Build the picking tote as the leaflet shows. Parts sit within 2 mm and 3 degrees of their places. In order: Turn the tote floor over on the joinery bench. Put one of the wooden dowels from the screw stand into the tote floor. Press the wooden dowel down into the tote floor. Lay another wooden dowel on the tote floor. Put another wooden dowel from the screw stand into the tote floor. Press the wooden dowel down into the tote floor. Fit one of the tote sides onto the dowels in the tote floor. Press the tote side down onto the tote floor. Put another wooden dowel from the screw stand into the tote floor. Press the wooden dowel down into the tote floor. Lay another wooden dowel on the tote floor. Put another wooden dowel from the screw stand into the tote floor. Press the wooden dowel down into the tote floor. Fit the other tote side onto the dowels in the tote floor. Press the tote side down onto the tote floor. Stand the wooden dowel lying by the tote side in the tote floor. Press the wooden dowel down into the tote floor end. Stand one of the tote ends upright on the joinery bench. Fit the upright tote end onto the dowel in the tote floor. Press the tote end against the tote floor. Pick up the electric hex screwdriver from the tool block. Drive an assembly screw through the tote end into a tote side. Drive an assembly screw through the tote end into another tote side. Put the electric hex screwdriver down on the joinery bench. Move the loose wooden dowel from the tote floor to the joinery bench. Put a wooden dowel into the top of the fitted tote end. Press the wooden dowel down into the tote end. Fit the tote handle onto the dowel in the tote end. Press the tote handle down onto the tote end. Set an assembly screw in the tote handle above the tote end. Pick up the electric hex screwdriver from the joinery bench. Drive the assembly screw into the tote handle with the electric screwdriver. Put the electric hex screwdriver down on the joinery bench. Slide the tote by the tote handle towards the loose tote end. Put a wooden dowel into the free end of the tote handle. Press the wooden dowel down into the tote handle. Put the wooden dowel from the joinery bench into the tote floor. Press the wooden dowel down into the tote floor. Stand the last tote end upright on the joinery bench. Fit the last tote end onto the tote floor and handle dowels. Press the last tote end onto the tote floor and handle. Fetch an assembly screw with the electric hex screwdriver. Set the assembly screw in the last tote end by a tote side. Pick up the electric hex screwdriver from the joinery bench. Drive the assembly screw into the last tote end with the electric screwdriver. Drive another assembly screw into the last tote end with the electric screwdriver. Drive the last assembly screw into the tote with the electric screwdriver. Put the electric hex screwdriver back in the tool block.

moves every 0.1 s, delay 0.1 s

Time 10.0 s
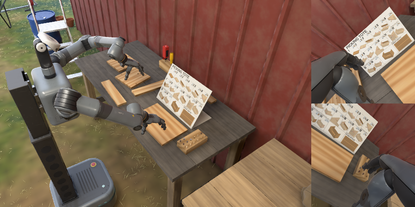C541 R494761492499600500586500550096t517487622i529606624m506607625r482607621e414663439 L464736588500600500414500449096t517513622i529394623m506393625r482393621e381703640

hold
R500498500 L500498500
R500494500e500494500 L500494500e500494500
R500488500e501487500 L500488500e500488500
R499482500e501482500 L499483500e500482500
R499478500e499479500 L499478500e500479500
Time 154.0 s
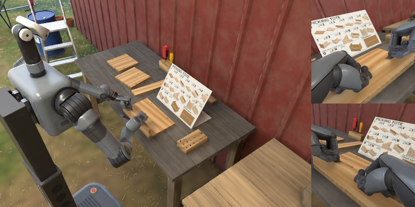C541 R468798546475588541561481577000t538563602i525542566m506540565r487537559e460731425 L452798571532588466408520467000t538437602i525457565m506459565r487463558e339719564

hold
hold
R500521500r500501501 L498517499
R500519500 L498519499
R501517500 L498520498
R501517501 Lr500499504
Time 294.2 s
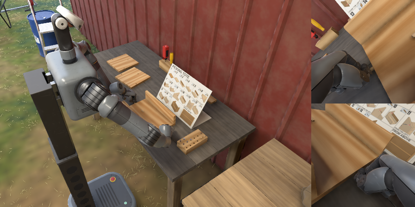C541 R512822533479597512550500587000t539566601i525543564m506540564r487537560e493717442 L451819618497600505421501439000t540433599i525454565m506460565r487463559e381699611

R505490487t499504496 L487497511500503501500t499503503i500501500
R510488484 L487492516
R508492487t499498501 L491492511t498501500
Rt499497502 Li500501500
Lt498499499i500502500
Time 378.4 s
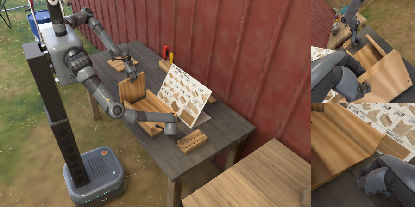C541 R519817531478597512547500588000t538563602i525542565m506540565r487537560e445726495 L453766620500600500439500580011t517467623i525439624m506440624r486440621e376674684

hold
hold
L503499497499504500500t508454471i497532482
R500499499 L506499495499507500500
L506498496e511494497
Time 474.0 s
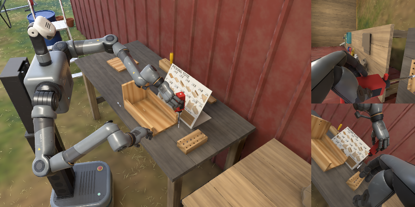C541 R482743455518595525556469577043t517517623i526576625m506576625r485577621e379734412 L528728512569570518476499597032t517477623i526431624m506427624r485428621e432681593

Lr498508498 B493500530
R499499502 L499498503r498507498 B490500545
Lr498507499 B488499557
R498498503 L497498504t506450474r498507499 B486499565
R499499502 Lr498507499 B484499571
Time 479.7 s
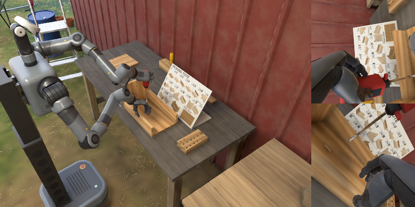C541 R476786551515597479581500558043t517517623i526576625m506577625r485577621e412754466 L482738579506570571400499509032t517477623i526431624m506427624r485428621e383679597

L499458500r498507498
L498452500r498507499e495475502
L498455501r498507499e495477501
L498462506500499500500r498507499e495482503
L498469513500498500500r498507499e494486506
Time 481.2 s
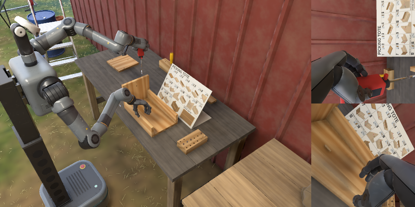C541 R475786551515597479581500558043t517517623i526576625m506577625r485577621e412754466 L474705622493571570400499491032t517477623i525431624m506427624r485428621e368663616

L491507548501494500500r498507499
L492509544500494500500r498507499e490505511
L492512540500495500500r498507499e492506510
L493514536500496500500r498507499e494507508
L493518535501496500500r498507498
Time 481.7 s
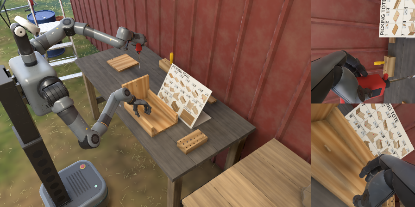C541 R476786551515597479581500558043t517517623i526576625m506577625r485577621e412754466 L469711648485571569402499480032t517477623i525431624m506427624r485428621e363667623

L493521535501496500500r498507498
L493525536500496500500r498507498
L494523534500496499500r498507499
L496513520r498507499
L498503505501499500500r498507499
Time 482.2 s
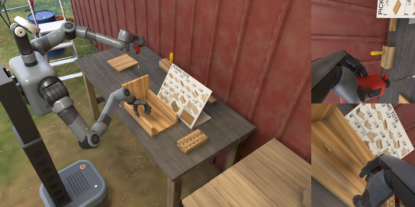C541 R476786551515597479581500558043t517517623i526576625m506577625r485577621e412754466 L465723667480571568404499473032t517477623i525431624m506427624r485428621e361675627

Lr498507499
Lr498507498
Lr498507498
Lr498507498
R501506500 Lr498507499
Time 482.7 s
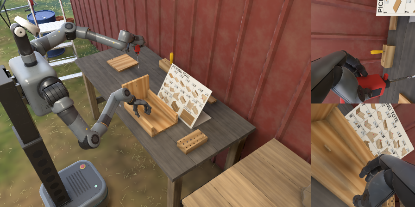C541 R476786551515597479581500558043t517517623i526576625m506577625r485577621e412754466 L465723667480570568404499473032t517477623i525431624m506427624r485428621e361676627

R503516498 Lr498507499
R504522495 L499498499500500500500r498507499
R504522495 Lr498507499
R503520496 Lr498507498
R502519496 Lr498507498
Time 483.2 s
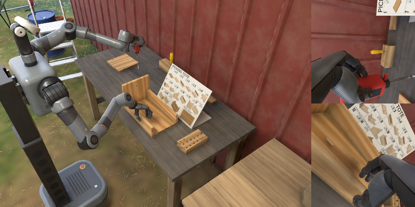C541 R477796550515597479581500558043t517517623i526576625m506577625r485577621e411754465 L465723667480570568404499473032t517477623i525431624m506427624r485428621e361675627

R501514496 Lr498507498
Lr498507499
Lr498507499
Rt500501500i500498500r500499500 Lr498507499
Rt500505500i499494500m500495500r500494500 Lr498507499
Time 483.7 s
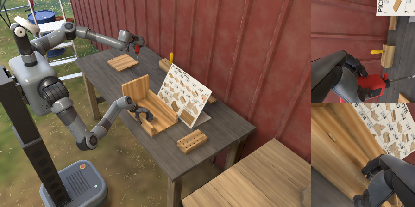C541 R478801549515597479581500558043t517517623i526576625m506577625r485577621e410755464 L465723667480570568404499473032t517477623i525431624m506427624r485428621e361675627

Lr498507498
Rt500505500i499494500m500495500r501494500 Lr498507498
Rt500504500i499493500m500495500r501494500 Lr498507498
Rt500504500i499493500m500495500r501494500 Lr498507499
Rt500504500i499493499m500495500r501494500 Lr498507499
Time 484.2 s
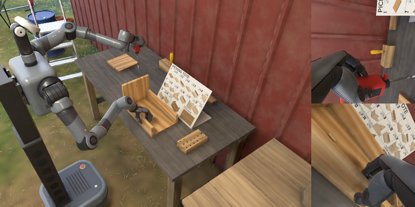C541 R478800549515597479581500558029t517523624i525567625m506570625r486568621e410755464 L465723667480570568404499473032t517477623i525431624m506427624r485428621e361675627

Rt500504500i499493499m500495500r501494500 Lr498507499
Rt500504500i500498500m500495500r501494500 Lr498507499
Rt500504500m500495500r501494499 Lr498507498
Rt500505500m500495500r500498499 Lr498507498
Rt500505500m500495500 Lr498507498
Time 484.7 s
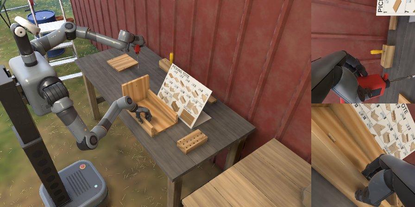C541 R478800549515597479581500558017t517529624i525562625m506562625r486561622e410755464 L465723667480570568404499473032t517477623i525431624m506427624r485428621e361675627

Rt500501500i500498500m500499500 Lr498507499
Rt502522492i499486495m500494497r500496499 Lr498507499
Rt506541479i498475489m500488494r500494498 Lr498507499
Rt508550468i497469484m500484491r501492497 Lr498507499
Rr501492497 Lr498507498
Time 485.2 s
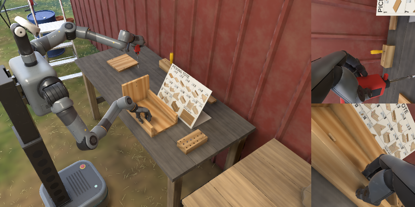C541 R478801549515597479581500558011t516533623i525560625m506561624r486561621e410755464 L465723667480570568404499473032t517477623i525431624m506427624r485428621e361675627

Rt509549468i497468483m500483491 Lr498507498
Lr498507498
R500499500500500501500r501491497 Lr498507499
Lr498507499
Lr498507499
Lr498507498
Lr498507498
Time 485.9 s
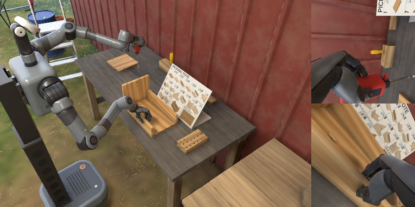C541 R478801549514597479581501559011t516533623i525560625m506560624r486560621e410755464 L465723667480570568404499473032t517477623i525431624m506427624r485428621e361675627

L494499498496499498500r498507499
L484498497489498495500r498507499
L477497496485497493500r498507499
L475497496484497492500r498507498e468491519
L475497495484497493500r498507498
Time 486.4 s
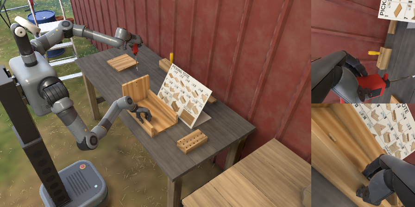C541 R478801549514597479581501559011t516533623i525560625m506560624r486560621e410755464 L459723665483580557405501470032t517477623i525431624m506427624r485428621e354674632

L476497495484497493500r498507498
L476499495483497492500r498507499
L475501495483497492500r498507499
L474504495483497493500r498507499
L475508496483497493500r498507499
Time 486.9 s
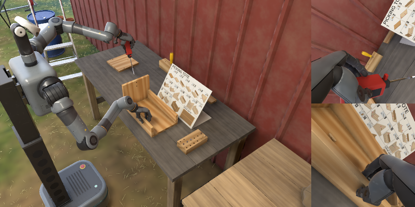C541 R478801549514597480581501559011t516533623i525560625m506560624r486560621e410755464 L446724662494595530407506464032t517477623i525431624m506427624r485428621e335673641

L476512496484497493500r498507498
L477516496485497493500r498507498
L477520496485497493500r498507498
L478525496486497493500r498507499e473508503
L479529496486498494500r498507499e476507501
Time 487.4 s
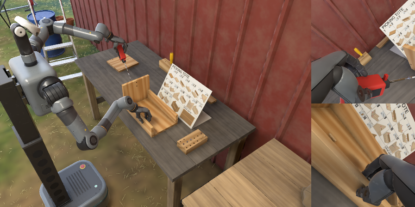C541 R478801549514597480581501559011t516533623i525560625m506560624r486560621e410755464 L434732659507600500410507457032t517477623i525431624m506427624r485428621e318677645

L480533496487498494500r498507499e480511501
L481537496487498494500r498507499e482515501
L480541497487498494500r498507499e483514500
L479546496487497494500r498507499e486518500
Re499501500 L480547496487497494500r498508498e488519499
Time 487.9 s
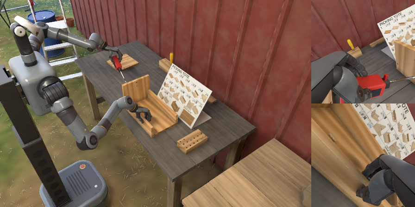C541 R478801549514597480581501559011t516533623i525560625m506560624r486560621e410755464 L424752656519595476412506452032t516477623i525431624m506427624r485428621e306683645

L480547496487498494500r498508498e492517499
R500499500500500500500 L479549496486498494500r498507498e495515499
L482542497488498494500r498507499e501512500
Rt511549468 L484537497490498496500r498507499e496523498
L487531497491498496500r498507499e489534495
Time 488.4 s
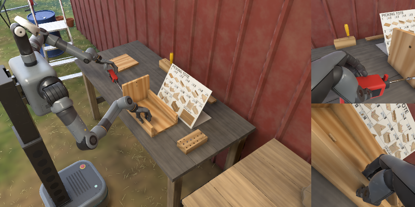C541 R478801549514597480581500559011t516533623i525560625m506560624r486560621e410755465 L413777653531583455415503447032t516477623i525431624m506427624r485428621e303692645

L486533495490498496500r498507499e484545490
L484538495489499495500r498507499e484554484
L484535496490499495500r498507499e487549482
L491517499494499496500r498507499e493526489
L498503500r498508499e498507497
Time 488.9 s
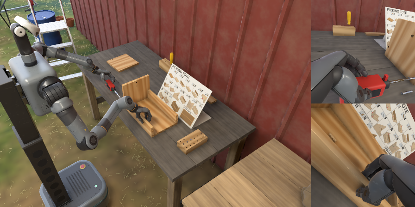C541 R478801549514597479581501559011t517533623i525560625m506560624r486560621e410755465 L406797650540571442417500444032t516477623i525431624m506426624r485427621e296717638

Lt508450475r498508498
Lr498508498
Lt508450474r498508498
Lr498507499
L502501499498499499500r498507499
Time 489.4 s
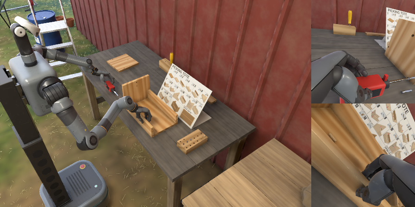C541 R478801549514597480581501559011t517533623i525560625m506560624r486560621e410755465 L405798650541570441418500443032t517477623i525431624m506427624r485428621e295718638

L506504497496499498500r498507499
L507507495495499497500m500522490r498507499
L507507496495498496500r498507499
L504504497r498507499
L501500499499499499500r498507499
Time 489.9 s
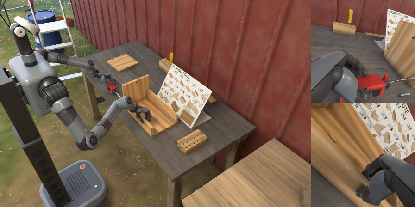C541 R478801549514597480581501559011t517533623i525560625m506560624r486560621e410755465 L408800649545564437419500442032t517477623i525431624m506427624r485428621e297725635

L502499498r498507499
L503499495r498507499
L504499493r498507499
L504499494r498507499
L504497495r498507499
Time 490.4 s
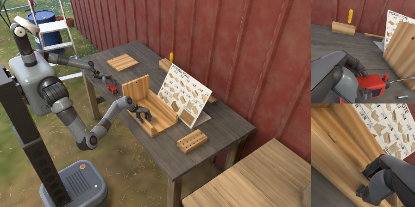C541 R478801549514597480581501559011t517533623i525560625m506560624r486560621e410755465 L410801647546563437419500441032t517477623i525431624m506427624r485428621e298725635

L503496496501500501500r498507498
L502495497502500501500r498507498
L502494498503500501500r498507499
L502495497502500502500r498506499
L502495497502500502500r498507499
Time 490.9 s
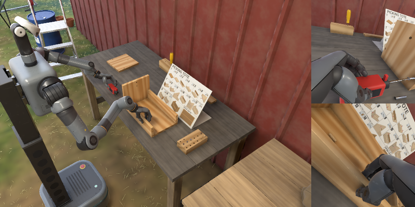C541 R478801549514597480581501559011t517533623i525560625m506560624r486560621e410755465 L412799645544566439419500441032t517477623i525431624m506426624r485428621e299720638

L502495497502500501500r498507499
L502495497502501501500r498507499
L500496498r498507499
Lr498507499
Lr498507499
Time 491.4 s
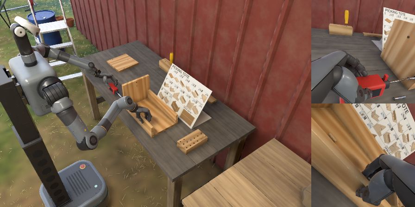C541 R478801549514597480581501559011t517533623i525560625m506560624r486560621e410755465 L413797643542569441419500442032t517477623i525431624m506427624r485428621e301716640

Lr498507499
Lr498507499
L500499500r498507499
L501499499r498507499
L501499498r498507499
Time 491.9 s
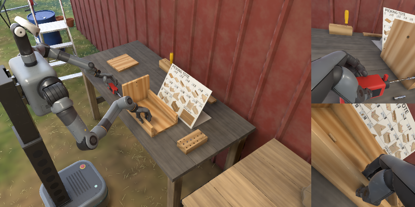C541 R478801549514597480581501559011t517533623i525560625m506560624r486560621e410755465 L413797643542569441419500442032t517477623i525431624m506427624r485428621e301716640

L502499497r498507498
L502499497t508450474r498507498
L502499496500500500500r498507499
L503499495r498506499
Lr498507499
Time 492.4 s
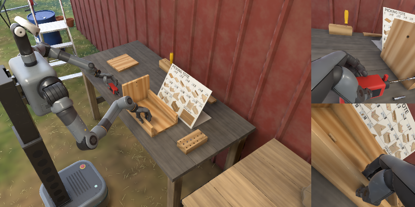C541 R478801549514597479581501559011t517533623i525560625m506560624r486560621e410755465 L413797643542569441419500442032t517477623i525431624m506426624r485428621e302715640

R499500500 L503499494r498507499
Lr498507499
R499500500 Lr498507499
L503499494r498507499
Lr498507499
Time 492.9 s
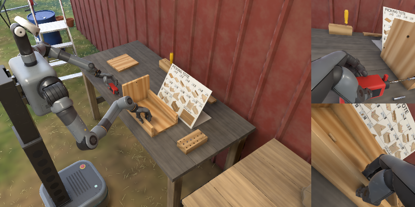C541 R478801549514597479581500559011t517533623i525560625m506560624r486560621e410755464 L413797643542569441419500442032t517477623i525431624m506426624r485428621e302714640

Lr498507499
Lr498507499
L503499494r498507499
Lr498507499
Lr498507499
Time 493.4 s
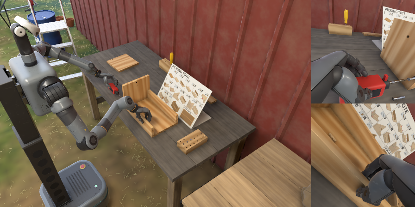C541 R478801549514597479581500559011t517533623i525560625m506560624r486560621e410755464 L413797642542569441419500442032t517477623i525431624m506426624r485428621e302714641

Lr498507499
L503499494r498507499
R498500501 Lr498507499
Lr498507499
L503499494r498507498
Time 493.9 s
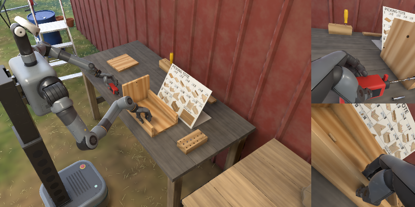C541 R478801549514597479581500559011t517533623i525560625m506560624r486560621e410755464 L414797642542569441419499442032t517477623i525431624m506426624r485428621e302714641

Lr498507498
Lr498507499
Lr498507499
L503499495r498507499
L503499495r498507499
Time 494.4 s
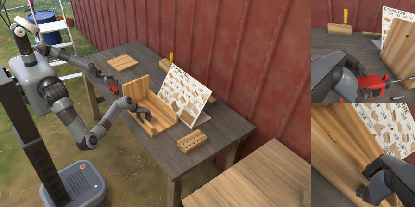C541 R478801549514597479581500559011t517533623i525560625m506560624r486560621e410755464 L414797642541569441418499442032t518477623i526431625m506426624r485428621e303714641

Lr498507499
Lr498507499
L503499496t506451475r498507498
Lr498507498
Lr498507498
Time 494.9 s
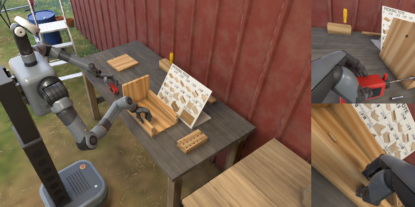C541 R478801549514597479581500559011t517533623i525560625m506560624r486560621e410755464 L414797641541569440418499442031t519476623i526431625m506426625r485428621e303714641

L502499496501499499500r498507499
Lm500524489r498507499
L503499497r498507499
Lr498508498
Lt504452476r498508498
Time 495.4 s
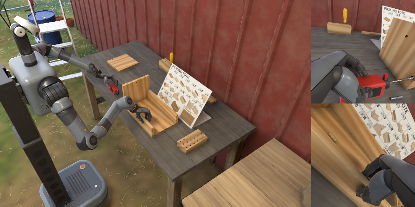C541 R478801549514597479581500559011t517533623i525560625m506560624r486560621e410755464 L414797641541569440418498442031t519476623i526431625m506426625r485428621e303713641

L502500497r498508498
Lr498508498
Lr498508498
Lr498508498
L503499497r498508498
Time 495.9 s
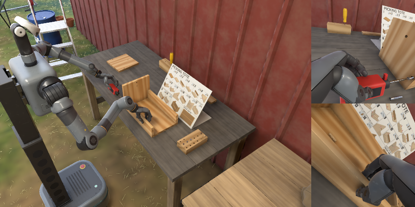C541 R478801549514597479581500559011t517533623i525560625m506560624r486560621e410755464 L414797640541569440418498442031t519476623i526431625m506426625r485428621e304713641

Lr498508498
Lt503453476r498508498
Lr498508498
L502500497r498508498
Lr498508498
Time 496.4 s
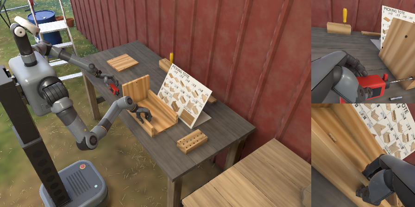C541 R478801549514597479581500559011t517533623i525560625m506560624r486560621e410755464 L415797640541569440419498442031t519476623i526431625m506425625r485428621e304713641

Lr498508498
Lr498508498
L502500497r498508498
Lr498508498
Lt502453476r498508498
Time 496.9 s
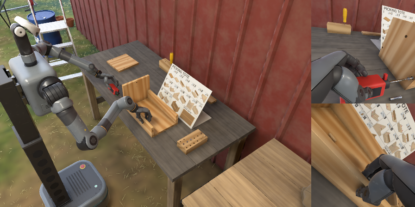C541 R478801549514597479581500559011t517533623i525560625m506560624r486560621e410755464 L415797640541569440419498442031t519475623i526431625m506425625r485428621e304713641

L503499497r499508498
Lr499508498
Lr499508498
Lr499508498
L502500497r499508498
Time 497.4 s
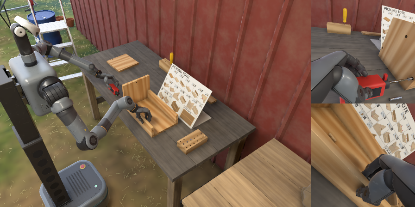C541 R478801548514597479581500559011t517533623i525560625m506560624r486560621e410755464 L415797640541569440419498442031t519475623i526431625m506425625r485428621e304712642

Lr499508498
Lr499508498
Lr499508498
Lr499508498
Lr499508498
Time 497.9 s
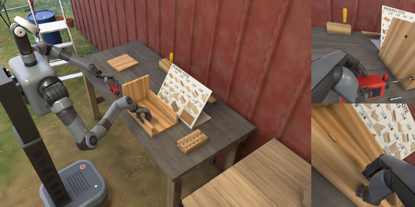C541 R478801548514597479581500559011t517533623i525560625m506560624r486560621e410755464 L415797640541569440419498442031t519475623i526431625m506425625r485428621e305712642

Lt502453477r499508498
L502500496r499508498
Lr499508498
L503500495r499508498
Lr499508498
